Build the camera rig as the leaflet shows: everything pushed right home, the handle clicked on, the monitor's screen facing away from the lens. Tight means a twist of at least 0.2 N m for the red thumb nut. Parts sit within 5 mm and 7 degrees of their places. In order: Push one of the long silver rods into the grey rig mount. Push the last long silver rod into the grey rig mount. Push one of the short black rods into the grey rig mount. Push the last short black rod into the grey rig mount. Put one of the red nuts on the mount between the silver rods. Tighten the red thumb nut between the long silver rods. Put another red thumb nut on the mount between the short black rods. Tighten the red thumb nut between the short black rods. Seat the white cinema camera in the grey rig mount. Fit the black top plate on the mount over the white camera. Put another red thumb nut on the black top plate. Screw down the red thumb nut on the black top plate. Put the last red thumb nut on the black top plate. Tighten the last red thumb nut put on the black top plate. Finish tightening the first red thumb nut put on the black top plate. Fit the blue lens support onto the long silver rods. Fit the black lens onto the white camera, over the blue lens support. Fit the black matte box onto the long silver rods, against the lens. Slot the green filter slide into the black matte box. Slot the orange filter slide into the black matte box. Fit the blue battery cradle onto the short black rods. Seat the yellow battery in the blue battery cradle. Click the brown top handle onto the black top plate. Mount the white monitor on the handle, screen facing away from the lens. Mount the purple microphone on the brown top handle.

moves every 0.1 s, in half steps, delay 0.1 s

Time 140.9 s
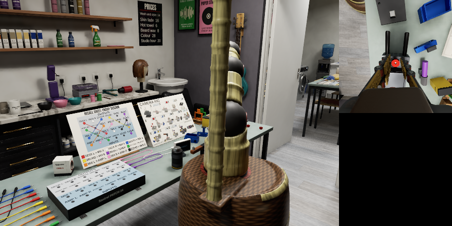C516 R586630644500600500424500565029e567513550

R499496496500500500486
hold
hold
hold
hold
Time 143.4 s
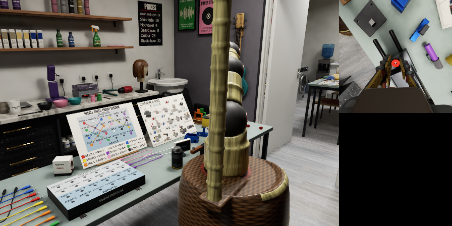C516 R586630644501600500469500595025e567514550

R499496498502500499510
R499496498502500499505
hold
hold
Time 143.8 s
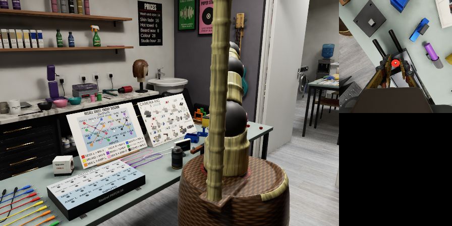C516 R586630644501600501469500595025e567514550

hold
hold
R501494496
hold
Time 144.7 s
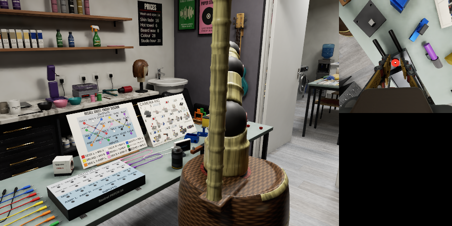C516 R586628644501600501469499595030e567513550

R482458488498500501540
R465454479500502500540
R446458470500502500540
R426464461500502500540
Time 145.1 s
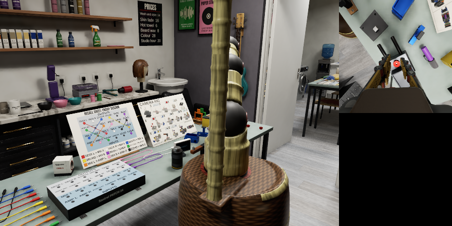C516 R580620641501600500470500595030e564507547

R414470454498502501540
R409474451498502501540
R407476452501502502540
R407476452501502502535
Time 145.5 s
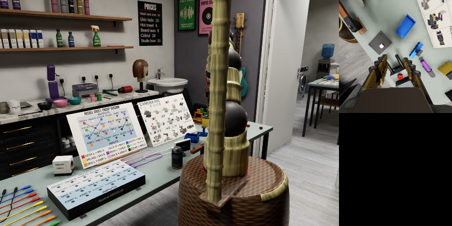C516 R561615632501600500471500596053e555496539

R407474452498502501500
R407476450498502501500
R405478452499502502500
R405480452499502502500
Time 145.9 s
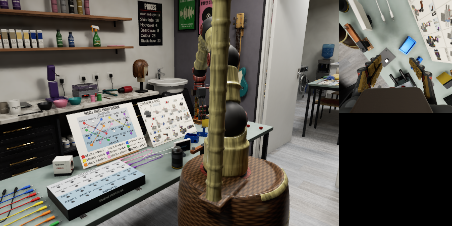C516 R540610622501600501473500596084e545488531

R407484452498502501500
R407488450500502500500
R405494450501504502500
R405496450
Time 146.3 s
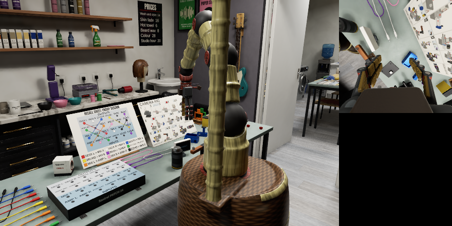C516 R519608612501600501475499597084e536483524

R405496450499502502500
R405496450498502501500
R405496452
R405496450499502502500
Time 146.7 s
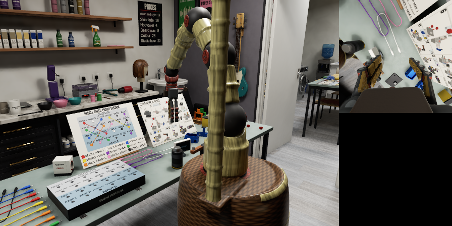C516 R498608601501600500477500597084e528480518

R405496450
R405496452501502502500
R405496452501504502500
R405496450
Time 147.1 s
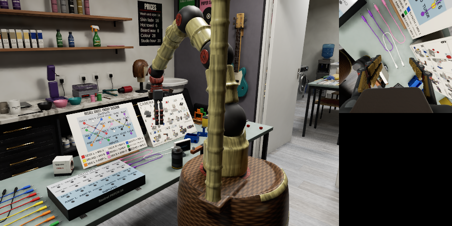C516 R477608591500600501478500598084e519480513

R405496450
R405496450498502501500
R405496452
R405498452501502502500
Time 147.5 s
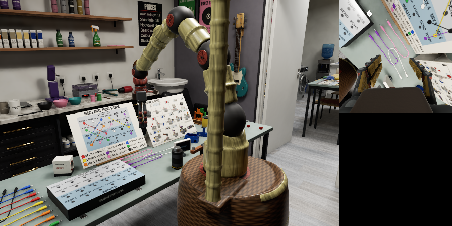C516 R456608580501600500480500598084e510480509

R407496452501502502500
R407496450
R405496452499502502500
R407498452499504502500
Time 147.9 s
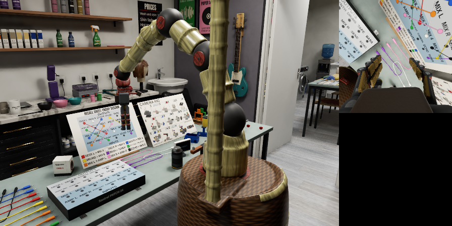C516 R435608570500600500482500598084e500483506

R408498454
R406496454501502502500
R407496452501502502500
R407496452501502502500
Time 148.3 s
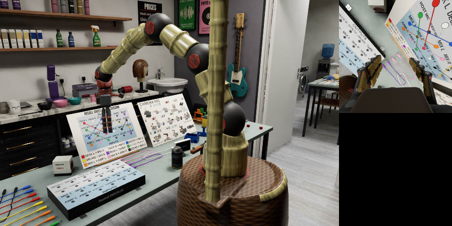C516 R413608559500600500484500599084e489487503

R408496454501502502500
R408496455499502502500
R408498455499502502500
R408496454501502502500
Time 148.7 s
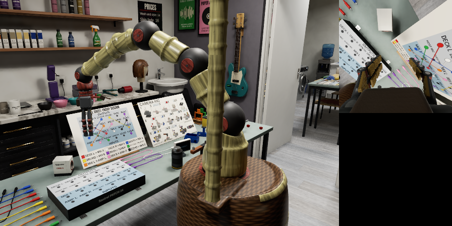C516 R392608549500600500486500599084e478494499

R410498453501502502500
R415504456499502502500
R424514461499502502500
R442532471501502502500
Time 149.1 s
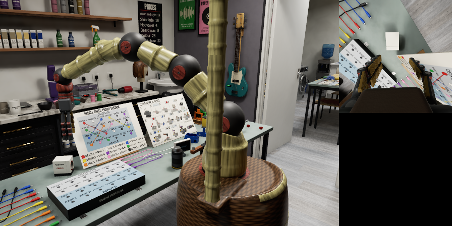C516 R372609539500600500487500599084e465504496

R459548480501502502500
R480564489499504502500
R495568495
R502558501
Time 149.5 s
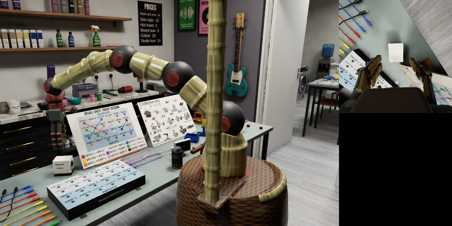C516 R364621535500600500490500599084e457516495

R504544501
R504528501
R504516499
R504504499
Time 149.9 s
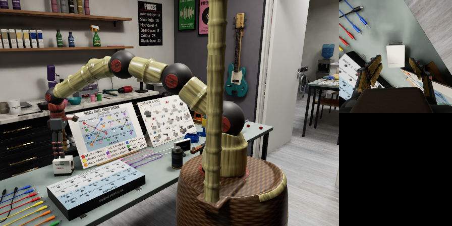C516 R364631535499600500490500599084e455521496

hold
R504496501
hold
hold
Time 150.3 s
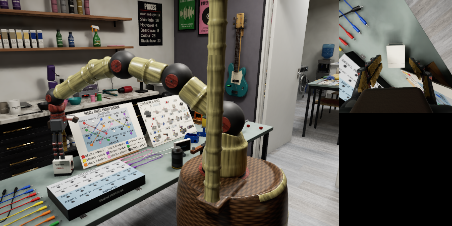C516 R364631535499600500490500599084e455521496

hold
R504496501
R505496503
Re490508503
R504496501
hold
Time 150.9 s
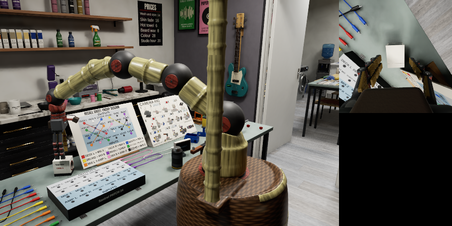C516 R364631535499600500490500599084e455520497

hold
R504500499
R504508499502502499500
R504520499
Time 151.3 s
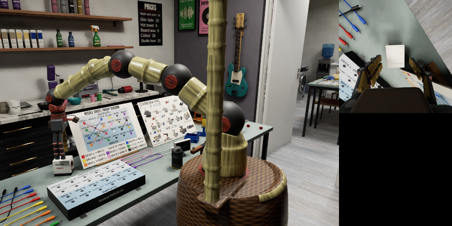C516 R364632535499600500490500599084e455521497

R504530499
R504540501
R504540501
R504532501
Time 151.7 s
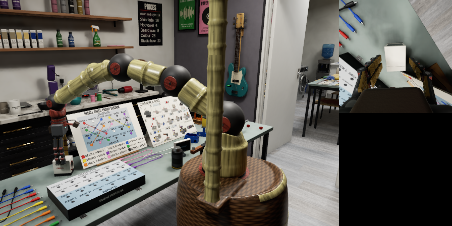C516 R364639535500600501491499600084e454524497

R506524498
R504514499
R504504499
hold
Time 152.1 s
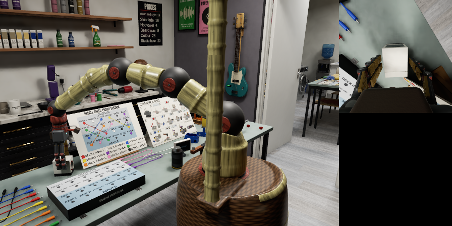C516 R365645535500600501491499600084e453528497

hold
R502496501
R502496501500500500464
hold
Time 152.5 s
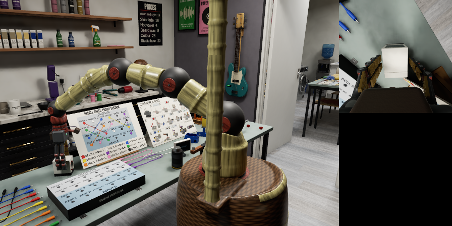C516 R364645535500600501491499600084e453528497

R504496499
hold
hold
hold
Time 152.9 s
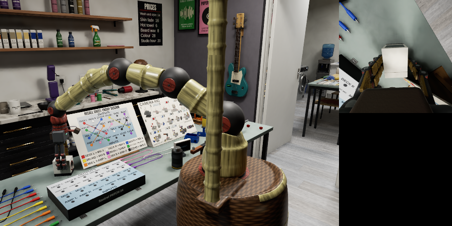C516 R365646535500600501491499600067e452528497

hold
hold
hold
hold
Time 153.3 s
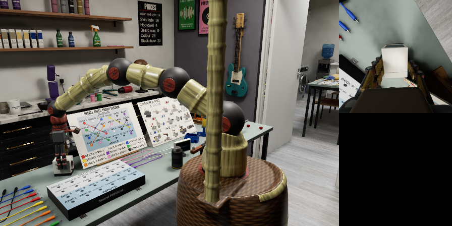C516 R365646535500600501491499600060e452528497

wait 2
R502490499
R502482499
R502462499
R502442501
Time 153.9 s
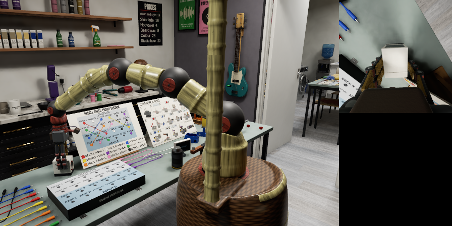C516 R365645535500600501491499600060e453528497

R504416501
R506406500501498502500
R509400502501496502500
R521408502500494500500
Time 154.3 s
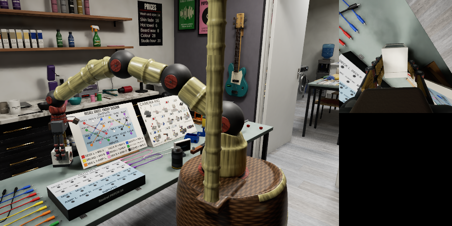C516 R365631535499600501490499599059e456519496

R540424507500490500500
R560442512500488500500
R582466516498488501500
R595482521498488501500
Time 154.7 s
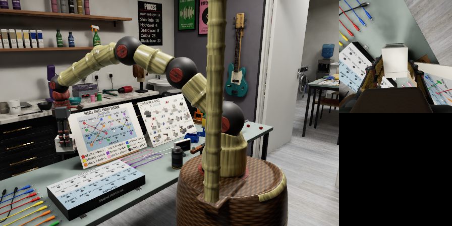C516 R374615537499600501482499598059e467502495

R604490520500488500500
R606492522499488498500
R605490520499488498500
R604490520499488498500
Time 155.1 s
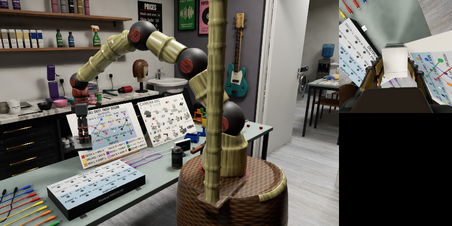C516 R394614541499600501474499597059e477493496

R602484521500488500500
R595482519500488500500
R580486517499488498500
R564494513499490498500
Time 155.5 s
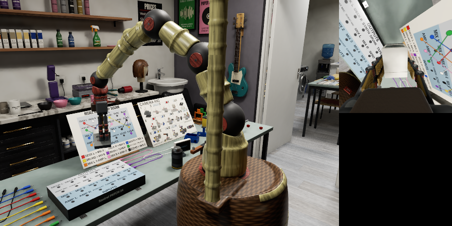C516 R415612546498600501465499594059e490484496

R542504509499494498500
R526510505500494500500
R513512502
R506508500500498500500
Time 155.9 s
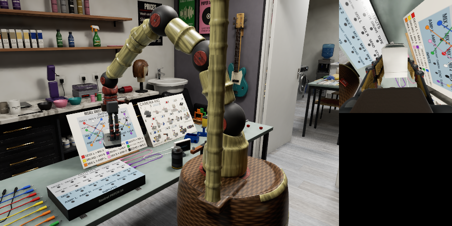C516 R425614548499600500459499591059e494482496

hold
hold
hold
B500498500
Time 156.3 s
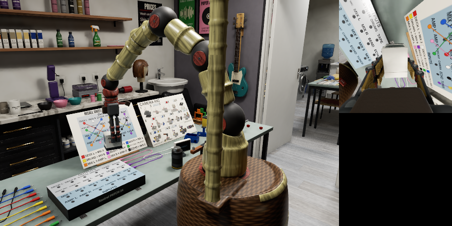C516 R425616548500600500458499591059e494482497

B499494500
B498487500
B496480500
B495473500
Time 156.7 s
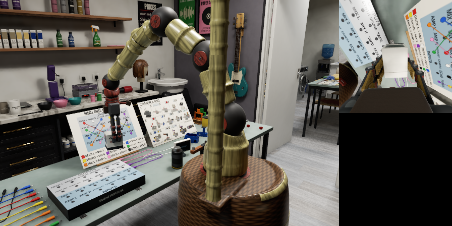C516 R427616550500600501458499591059e496482499

B494467500
B493461500
R502494499 B492456500
B492450500
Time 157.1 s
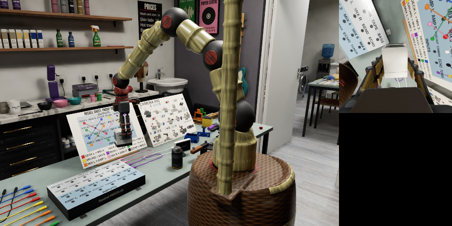C516 R439616559500600500459499591059e507482508

B491446499
B490442499
B489438500
B489435500
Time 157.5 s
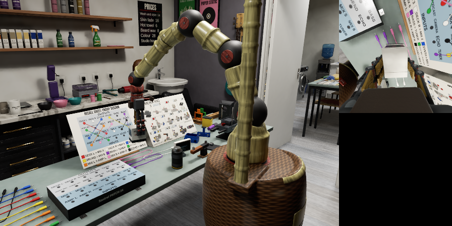C516 R457616575500600500459499591059e525482523

B489434500
B488433499
B488432499
B488432500
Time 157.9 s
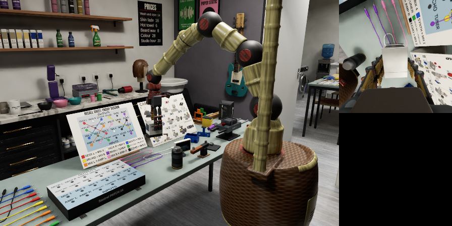C516 R479616593499600500459499591059e547482542

B488433500
B489435500
B489437500
B490440500
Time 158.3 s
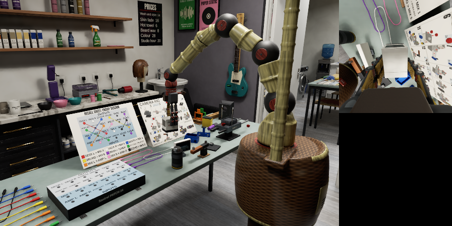C516 R502616613499600500459499591059e570482561

B490444499
B491448499
B492453500
B493458500
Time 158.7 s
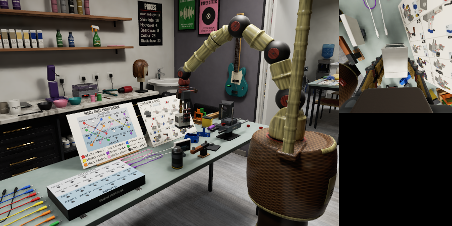C516 R521616629499600500459500591059e589482578

B494464500
B495470500
B496476500
B497483500
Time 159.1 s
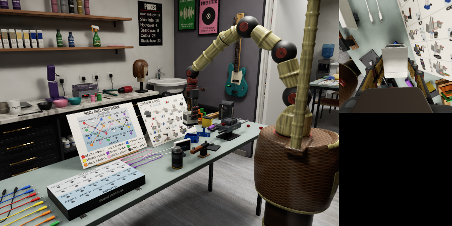C516 R534616640499600500459500591059e602482588

B498490500
hold
hold
R506482498
